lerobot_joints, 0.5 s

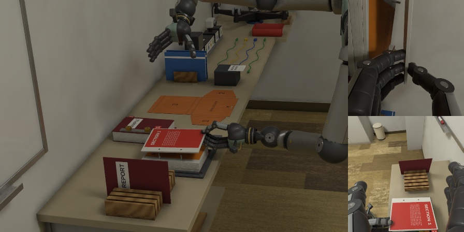R joints 86 16 -68 55 -63 32 137, 689 78 410, 1 88 -48, 100 -1 -1, 126, tips 0 -75 145, 23 74 147, 0 74 147, -23 74 147. L joints 10 14 -66 85 61 -8 -153, 590 51 106, 100 -2 -2, 2 13 99, 0, tips 0 9 144, 23 -8 145, 0 -7 146, -23 -7 146. Torso joints 797. Base. Camera 157 1902 956, 26 -89 -38, -96 -26 -6
{"right_j1.pos": 85.8, "right_j2.pos": 16.4, "right_j3.pos": -67.9, "right_j4.pos": 54.6, "right_j5.pos": -63.4, "right_j6.pos": 31.6, "right_j7.pos": 136.9, "right_grip.pos": 100, "right_thumb_x.pos": 0.0, "right_thumb_y.pos": -75.3, "right_thumb_z.pos": 145.1, "right_index_x.pos": 23.0, "right_index_y.pos": 73.7, "right_index_z.pos": 146.7, "right_middle_x.pos": 0.0, "right_middle_y.pos": 73.7, "right_middle_z.pos": 146.7, "right_ring_x.pos": -23.0, "right_ring_y.pos": 73.7, "right_ring_z.pos": 146.7, "left_j1.pos": 10.5, "left_j2.pos": 14.0, "left_j3.pos": -66.1, "left_j4.pos": 84.7, "left_j5.pos": 61.5, "left_j6.pos": -8.3, "left_j7.pos": -153.4, "left_grip.pos": 0, "left_thumb_x.pos": 0.0, "left_thumb_y.pos": 9.0, "left_thumb_z.pos": 144.3, "left_index_x.pos": 23.0, "left_index_y.pos": -8.0, "left_index_z.pos": 145.4, "left_middle_x.pos": 0.0, "left_middle_y.pos": -7.3, "left_middle_z.pos": 146.1, "left_ring_x.pos": -23.0, "left_ring_y.pos": -6.9, "left_ring_z.pos": 145.7, "t1.pos": 796.6, "forward.pos": 0.0, "left.pos": 0.0, "turn_left.pos": 0.0}

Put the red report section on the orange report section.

{"right_j1.pos": 85.8, "right_j2.pos": 16.4, "right_j3.pos": -67.8, "right_j4.pos": 54.7, "right_j5.pos": -63.4, "right_j6.pos": 31.5, "right_j7.pos": 136.9, "right_grip.pos": 100, "right_thumb_x.pos": 0.0, "right_thumb_y.pos": -75.3, "right_thumb_z.pos": 145.1, "right_index_x.pos": 23.0, "right_index_y.pos": 73.6, "right_index_z.pos": 146.8, "right_middle_x.pos": 0.0, "right_middle_y.pos": 73.6, "right_middle_z.pos": 146.8, "right_ring_x.pos": -23.0, "right_ring_y.pos": 73.6, "right_ring_z.pos": 146.8, "left_j1.pos": 10.5, "left_j2.pos": 12.8, "left_j3.pos": -65.8, "left_j4.pos": 80.9, "left_j5.pos": 60.4, "left_j6.pos": -7.5, "left_j7.pos": -151.3, "left_grip.pos": 0, "left_thumb_x.pos": 0.0, "left_thumb_y.pos": -19.9, "left_thumb_z.pos": 125.5, "left_index_x.pos": 23.0, "left_index_y.pos": 6.9, "left_index_z.pos": 138.2, "left_middle_x.pos": 0.0, "left_middle_y.pos": 9.7, "left_middle_z.pos": 138.0, "left_ring_x.pos": -23.0, "left_ring_y.pos": 8.0, "left_ring_z.pos": 137.9, "t1.pos": 796.7, "forward.pos": 0.0, "left.pos": 0.2, "turn_left.pos": 0.0}
